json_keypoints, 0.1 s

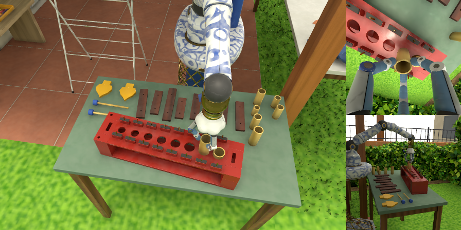R 642 64 199, -2 0 -100, 13 99 -1, 35, tips 0 -26 146, 22 13 146, -21 12 146. Base. Camera 1091 16 901, -60 -9 -79, -15 99 0
{"arm": {"points": [643.8, 64.3, 318.7, 638.3, 36.8, 198.9, 645.5, 90.8, 198.5], "thumb": [0.0, -26.2, 145.7], "index": [22.1, 12.9, 145.6], "middle": [-20.6, 12.3, 145.6]}, "base": [0.0, 0.0, 0.000]}

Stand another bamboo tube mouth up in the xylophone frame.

{"arm": {"points": [643.8, 64.4, 288.4, 639.4, 44.2, 168.5, 644.7, 83.6, 168.3], "thumb": [0.0, -18.0, 142.5], "index": [12.0, 6.5, 141.1], "middle": [-10.8, 7.0, 141.6]}}
